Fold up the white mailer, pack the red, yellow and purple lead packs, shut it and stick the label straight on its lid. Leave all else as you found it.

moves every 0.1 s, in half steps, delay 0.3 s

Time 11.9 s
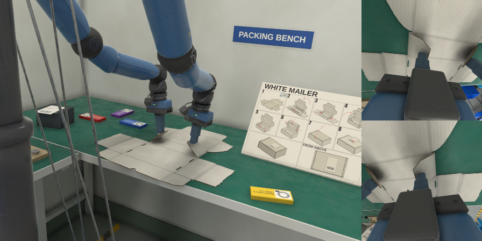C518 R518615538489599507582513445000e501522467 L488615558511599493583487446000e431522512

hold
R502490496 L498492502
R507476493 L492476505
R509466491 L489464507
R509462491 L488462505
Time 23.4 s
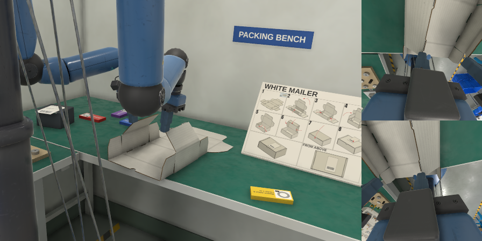C518 R493588502490599507583513445000e483541420 L465588520511599494583487445000e395541477

L500500500
hold
hold
hold
R512520523498500500540 L465516483503500506500
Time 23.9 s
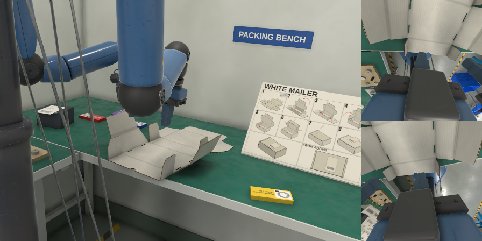C518 R493585501489599507583513445000e483541420 L464585521511599493583487445000e395541477

R520544546496500496540 L431532464509500515500
R517562558495500492540 L423540457509500515500
R509574559495498490540 L429544460507500511500
R501584556495498490540 L435554460
R496590550495500490540 L447564461502502502500
R491590537497500492537 L462576471
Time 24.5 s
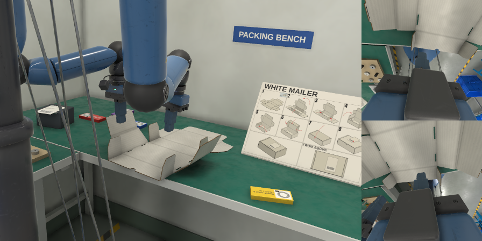C518 R497596511493600504583508445014e485539433 L451592513502600498583497445000e382540467

R486582525 L479582484
R487558513 L494564499
R492536505 L505540508
R498522502 L505518506
R500516502
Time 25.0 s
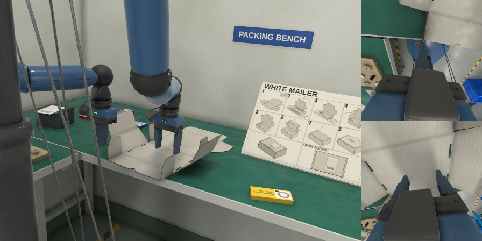C518 R494620522500600500584500445072e486535447 L440612506500600500583500444000e375539463

R498512500
R498514500 L500500500
hold
hold
hold
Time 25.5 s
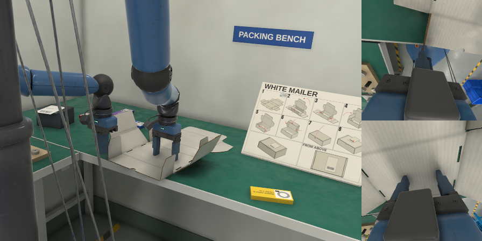C518 R494624522500600500584500445072e486534450 L441616507500600500583500444000e376539463

hold
hold
L501500506
hold
hold
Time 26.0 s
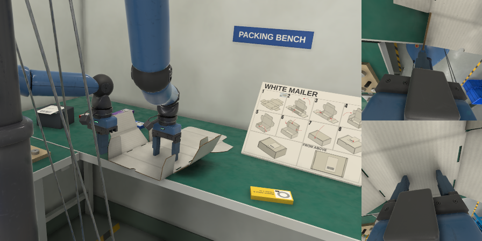C518 R494624522500600500584500445072e486534450 L441616507500600500583500444000e376539463

hold
L503500508500498502500
L507496515
L510484521
L514472523
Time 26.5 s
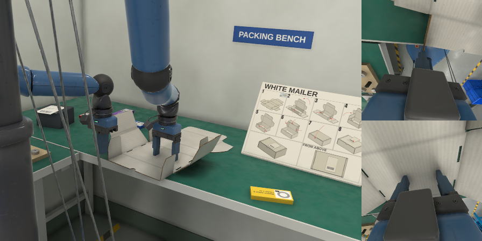C518 R494624522500600500584500445072e486534450 L441616508500600500583500445000e377539464

L520468528
L527468536
L530472543
L536478549
L538488551
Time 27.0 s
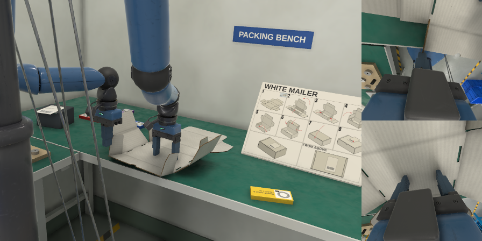C518 R494624522500600501584500445073e486534450 L445609513499600499583500445000e382540467

L538496551
L536506547
L533514541
L525520532
R498512498 L518520524
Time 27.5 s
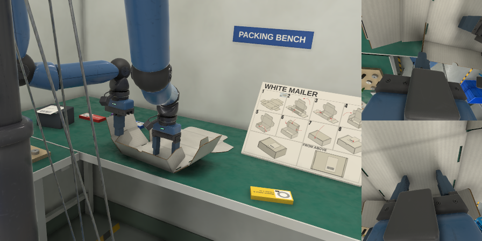C518 R494624522500600500584500445073e486534450 L454604526500600500584500445000e393541475

R498502498 L509518513
R496484498 L502514504
R490452497504502498500
R483424492511502493500
R474420474517500489500
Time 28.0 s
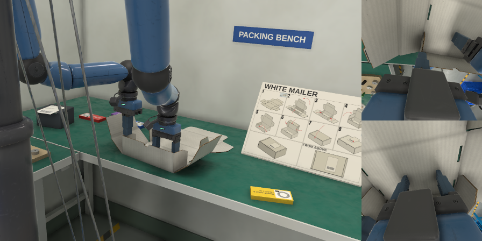C518 R494622522500600500584500445072e485535448 L458607531500600500583500445000e398541479

R466428453521500486500
R461454442523500484500
R461478442523500484500 L498512500
R468498453526500482500
R477510466526500482500
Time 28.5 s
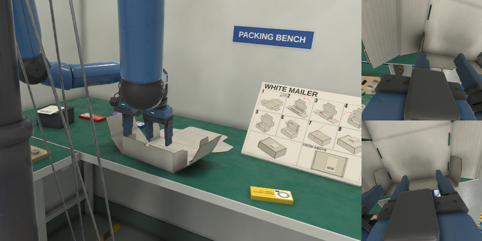C518 R486604513511598517583501445072e481541424 L458607531500600500583500445000e398541479

R489516483526500482500
R500518500525500484500
R503516506515500491500
R501512506
R501510506
